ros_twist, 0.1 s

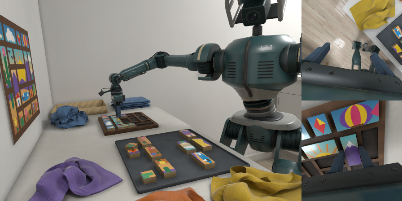R 263 -673 35, 0 0 -100, -49 -87 0, 39. L 394 282 295, 0 0 -100, 0 -100 0, 110. Base. Camera 1042 314 338, -72 -67 -18, -67 74 -6

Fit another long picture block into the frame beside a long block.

right_twist: {linear: {x: 0.005, y: 0.031, z: 0.078}, angular: {x: -0.01, y: 0.01, z: 0.11}}
right_gripper: {position: 0.051}
left_twist: {linear: {x: 0.000, y: 0.000, z: 0.000}, angular: {x: 0.00, y: 0.00, z: 0.00}}
left_gripper: {position: 0.110}
cmd_vel: {linear: {x: 0.000, y: 0.000}, angular: {z: 0.00}}
